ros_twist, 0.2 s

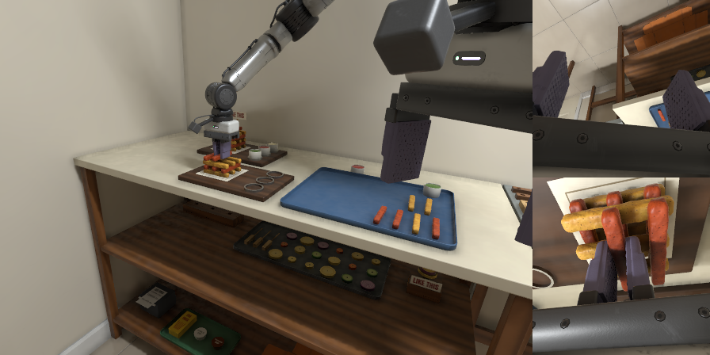R 391 -530 78, -1 0 -100, 58 -82 -1, 13. L 461 230 266, 0 0 -100, 0 -100 0, 94. Base. Camera 680 353 346, -42 -84 -35, -90 44 4

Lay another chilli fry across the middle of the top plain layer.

right_twist: {linear: {x: -0.002, y: -0.001, z: -0.015}, angular: {x: 0.00, y: 0.00, z: 0.00}}
right_gripper: {position: 0.024}
left_twist: {linear: {x: 0.000, y: 0.000, z: 0.000}, angular: {x: 0.00, y: 0.00, z: 0.00}}
left_gripper: {position: 0.094}
cmd_vel: {linear: {x: 0.000, y: 0.000}, angular: {z: 0.00}}
